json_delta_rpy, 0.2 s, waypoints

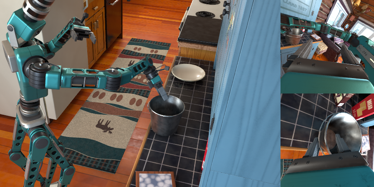R 647 -307 143, 23 -62 -75, -36 -77 53, 54. L 356 59 387, -12 -99 -7, -95 10 29, 94. Camera -127 -1324 1035, 43 70 -57, 87 -50 4

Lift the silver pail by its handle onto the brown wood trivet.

{"right": {"position": {"x": -0.8, "y": -0.8, "z": 23.0}, "rotation": {"roll": 0.4, "pitch": -0.4, "yaw": 0.0}, "grip": 0.15}, "left": {"position": {"x": -0.1, "y": -0.1, "z": 0.1}}}
